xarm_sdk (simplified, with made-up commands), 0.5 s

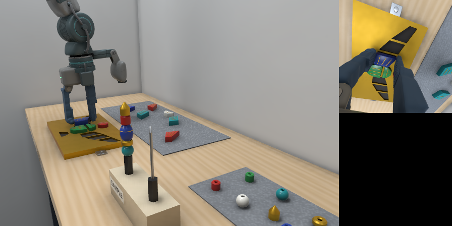R 496 -23 32, 5 -2 -100, 96 -29 5, 47. Base. Camera 84 -739 269, 69 67 -28, 69 -73 -2
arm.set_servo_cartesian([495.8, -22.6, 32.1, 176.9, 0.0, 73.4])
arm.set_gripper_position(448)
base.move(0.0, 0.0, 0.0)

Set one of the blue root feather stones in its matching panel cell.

arm.set_servo_cartesian([495.6, -23.2, 26.5, 176.9, 0.0, 73.4])
arm.set_gripper_position(386)
base.move(0.0, 0.2, 0.0)
